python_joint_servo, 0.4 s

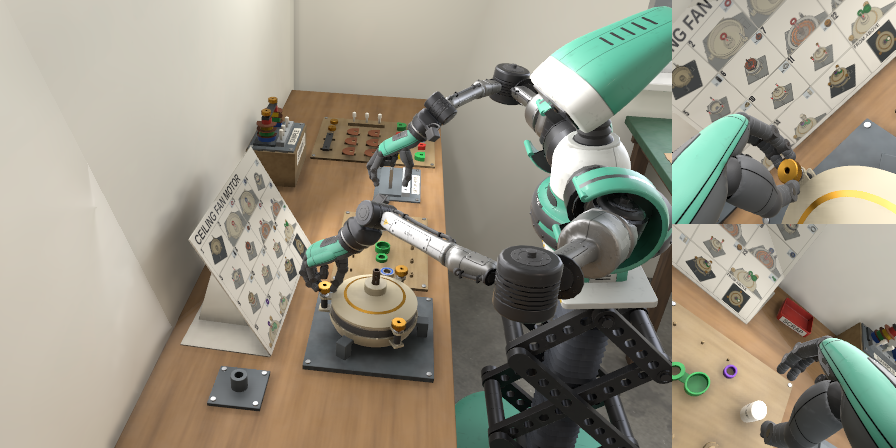R joints 103 76 -89 135 63 -74 62, 448 -215 150, 0 1 -100, 100 1 0, 56, tips 15 11 124, 24 82 125, 7 82 126, -10 40 66, -21 39 60. L joints 107 56 -103 107 68 -56 46, 566 184 106, -1 0 -100, -98 22 1, 19, tips 14 -30 124, 24 -64 125, 6 -64 125, -10 -41 58, -21 -40 53. Torso joints 232. Base. Camera 455 1283 926, 7 -85 -52, -99 -10 3
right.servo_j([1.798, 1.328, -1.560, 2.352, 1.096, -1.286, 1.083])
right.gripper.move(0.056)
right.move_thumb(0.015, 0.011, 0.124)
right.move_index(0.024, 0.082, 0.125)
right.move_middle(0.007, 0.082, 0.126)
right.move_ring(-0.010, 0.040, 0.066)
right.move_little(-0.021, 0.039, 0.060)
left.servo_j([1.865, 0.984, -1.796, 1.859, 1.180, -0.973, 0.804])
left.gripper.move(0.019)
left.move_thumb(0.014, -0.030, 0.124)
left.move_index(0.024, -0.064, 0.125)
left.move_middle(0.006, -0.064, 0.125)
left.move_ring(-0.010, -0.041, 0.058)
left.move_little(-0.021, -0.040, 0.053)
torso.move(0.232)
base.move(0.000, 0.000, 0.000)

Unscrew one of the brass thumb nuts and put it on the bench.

right.servo_j([1.795, 1.329, -1.562, 2.351, 1.093, -1.283, 1.083])
right.move_ring(-0.010, 0.041, 0.066)
left.servo_j([1.852, 0.739, -1.785, 1.792, 1.007, -1.524, 1.733])
left.gripper.move(0.004)
left.move_thumb(0.019, -0.047, 0.119)
left.move_index(0.023, -0.054, 0.122)
left.move_middle(0.006, -0.054, 0.122)
left.move_ring(-0.011, -0.042, 0.056)
left.move_little(-0.021, -0.041, 0.051)
